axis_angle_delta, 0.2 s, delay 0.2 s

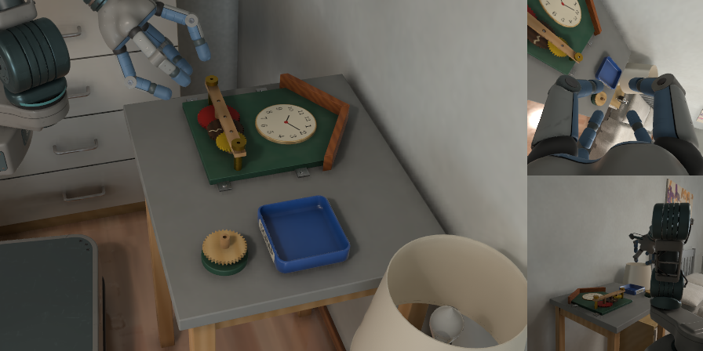R 478 -239 253, 66 -38 -65, -12 -91 41, 64, tips 0 -39 157, 44 0 158, 0 44 158, -44 0 158. Base. Camera 415 -1237 937, 15 72 -67, 99 -17 4

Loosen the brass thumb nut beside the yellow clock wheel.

position: 0.0 0.0 0.1; rotation: -0.10 -0.76 -0.65 0.3; gripper: 4.7; thumb: 0.0 0.6 -0.1; index: -1.2 0.0 -0.2; middle: 0.0 -1.2 -0.2; ring: 1.2 0.0 -0.2
base: 0.0 0.0 0.0
